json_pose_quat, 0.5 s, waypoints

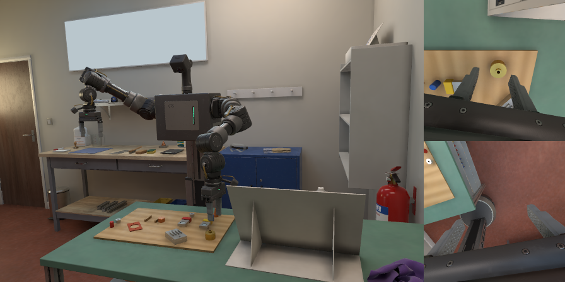R 454 -365 390, 0 0 -100, 0 -100 0, 110. L 632 393 103, 0 0 -100, 99 -14 0, 53. Base. Camera 1714 855 557, -91 -39 -14, -39 92 -4
{"right": {"position": [0.454, -0.365, 0.390], "rotation": [0.000, 1.000, 0.000, 0.000], "gripper": 0.110}, "left": {"position": [0.632, 0.393, 0.103], "rotation": [0.000, -0.755, -0.655, 0.001], "gripper": 0.053}, "base": [0.000, 0.000, 0.000]}

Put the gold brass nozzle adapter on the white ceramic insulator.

{"left": {"position": [0.644, 0.375, 0.040], "rotation": [-0.001, -0.745, -0.668, 0.001]}}
